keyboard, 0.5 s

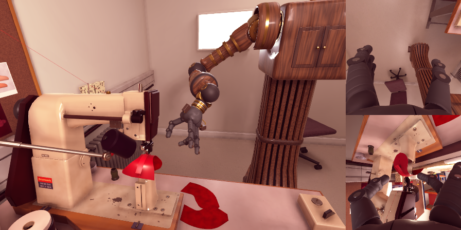R -10 344 603, -64 62 -46, 59 0 -81, 60, tips 0 -40 137, 23 102 129, 0 38 139, -23 103 129. L 927 93 479, 0 100 0, -98 0 21, 126, tips 0 76 145, 23 -74 147, 0 -74 147, -23 -74 147. Camera 1326, -2 38 93, 100 4 0

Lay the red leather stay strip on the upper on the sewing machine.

R> d37 r4 w6 e4 L> a1 s1
